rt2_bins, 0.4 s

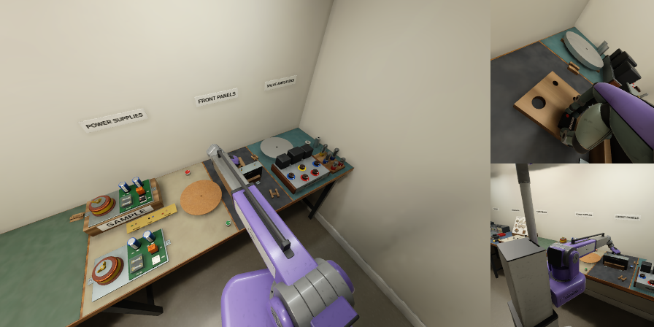R 785 109 27, 0 0 -100, 25 -97 0, 24, tips 15 26 122, 24 65 123, 7 66 123, -8 29 71, -16 30 62. Base. Camera 36 158 836, 69 -12 -72, -17 -99 0

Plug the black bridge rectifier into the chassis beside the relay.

0 128 128 167 128 128 132 230 128 128 128 128 128 128 128 128 128 128 127 126 128 128 127 128 128 128
